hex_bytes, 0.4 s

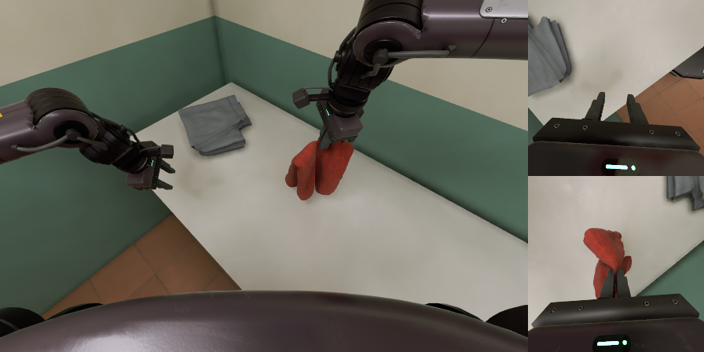R 147 354 353, -3 99 17, -19 -17 97, 4. L -275 476 329, 14 96 26, 1 26 -97, 40. Base. Head 0 54. Camera 637, 0 82 58, 100 0 0

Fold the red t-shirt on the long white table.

800800800800800800FE5800800800800800800A41800800800800800
